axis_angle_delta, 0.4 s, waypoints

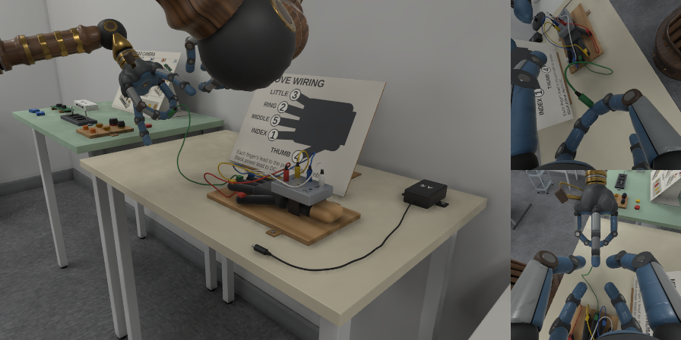R 661 116 283, -20 72 -66, 80 -27 -53, 56, tips 0 -38 179, 38 0 179, 0 37 178, -37 0 179. L 626 248 164, 17 -64 -75, -97 -26 -1, 0, tips 0 7 163, 116 0 177, 0 -8 163, -116 0 177. Base. Camera 89 -667 373, 65 69 -33, 73 -69 0

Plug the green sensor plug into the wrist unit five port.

right position: -0.9 3.4 -2.9; rotation: 0.41 0.61 -0.68 0.7; gripper: 4.7; thumb: 0.0 0.7 0.0; index: -0.4 0.0 0.0; middle: 0.0 -0.4 0.0; ring: 0.4 0.0 0.0
left position: 0.0 0.0 0.0; rotation: -0.36 0.73 -0.58 0.1; thumb: 0.0 -0.7 -0.5; index: 0.0 0.0 0.0; middle: 0.0 0.9 -0.7; ring: 0.0 0.0 -0.1
base: 0.0 0.0 0.0
